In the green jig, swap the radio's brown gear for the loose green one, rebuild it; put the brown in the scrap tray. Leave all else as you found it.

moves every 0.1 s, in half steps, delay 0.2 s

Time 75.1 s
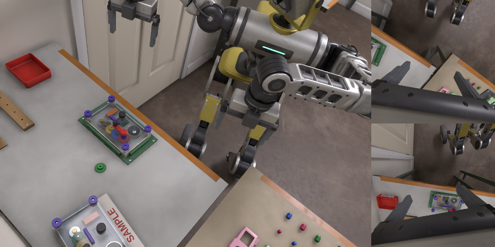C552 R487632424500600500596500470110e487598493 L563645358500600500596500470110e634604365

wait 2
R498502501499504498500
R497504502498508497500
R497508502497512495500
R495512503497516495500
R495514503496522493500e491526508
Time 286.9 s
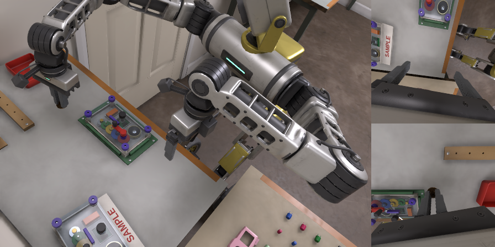C552 R441665386500600500410500543012e465611452 L528642345500600500569500572110e589603311

R428500579502470499500
R429500578500472500500
R429500578500472500500
R431500577501472502500
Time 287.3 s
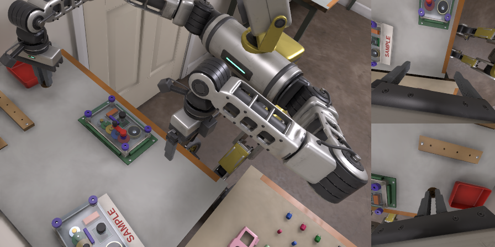C552 R426665403500600500403500522012e464613463 L528642345500600500569500572110e589603311

R435504573501474502500
R452514554500480500500
R472522532500488500500
R488516511
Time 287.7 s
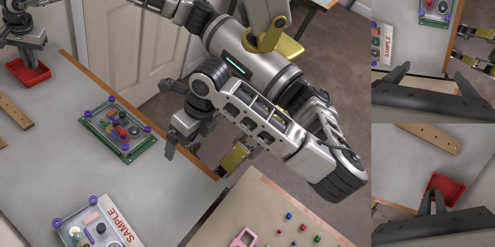C552 R412666419500600500400500503012e464616468 L528642345500600500569500572110e589603311

hold
hold
hold
hold
hold
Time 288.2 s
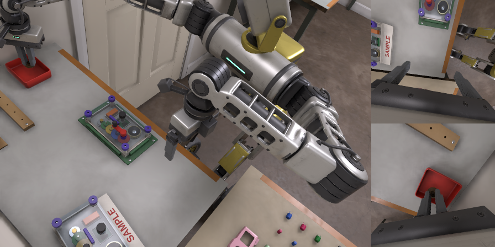C552 R409669422500600500400500500012e464618469 L528642345500600500569500572110e589603311

hold
R500520500
R500538500
R500546500
R500540500
R500530500
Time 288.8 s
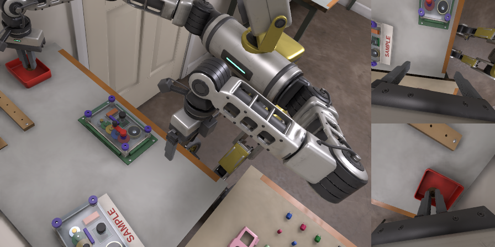C552 R409673421500600500400500500012e463619469 L528642345500600500569500572110e589603311

R500520500
R500510500
hold
hold
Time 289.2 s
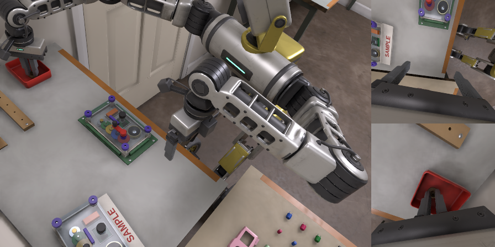C552 R409679421500600500400500500012e463622470 L528642345500600500569500572110e589603311

R500500500500500500512
hold
hold
hold
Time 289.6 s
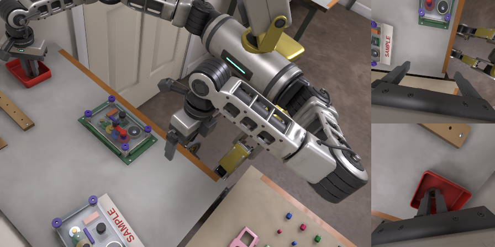C552 R409680421500600500400500500024e463622470 L528642345500600500569500572110e589603311

R500496500
R500480500
R500458500
R500428500e503468494
R501406502e507456492
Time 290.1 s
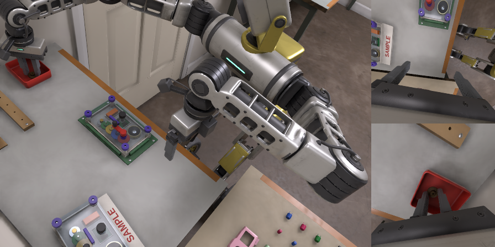C552 R409678421500600500400500500024e463621470 L528642345500600500569500572110e589603311

R509398511
R519404522502500499540
R530416538502500499540
R539428549500500500540
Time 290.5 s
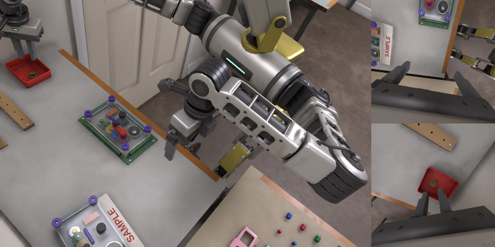C552 R410660422500600500400500500024e464614469 L528642345500600500569500572110e589604311

R536446544500500500540
R526464529500500500540
R512484514500500500516
hold
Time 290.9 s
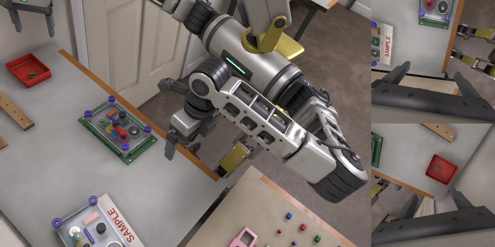C552 R417644431499600500400499500094e468609479 L528642345500600500569500572110e589603311

R500500500
hold
hold
hold
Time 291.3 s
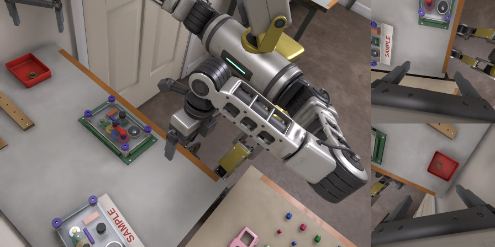C552 R419642433499600500400499500110e468609481 L528642345500600500569500572110e589603311

hold
hold
hold
hold
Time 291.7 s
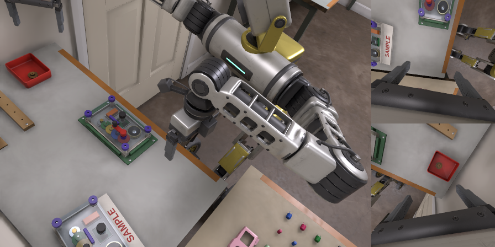C552 R419642433499600500400499500110e468609481 L528642345500600500569500572110e589603311

hold
hold
hold
hold
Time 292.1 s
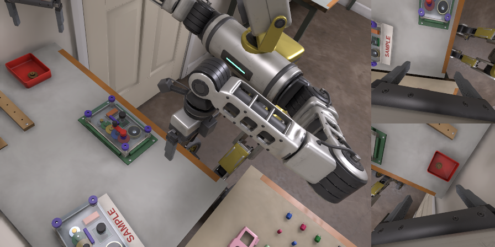C552 R419642433499600500400499500110e468609481 L528642345500600500569500572110e589603311

done
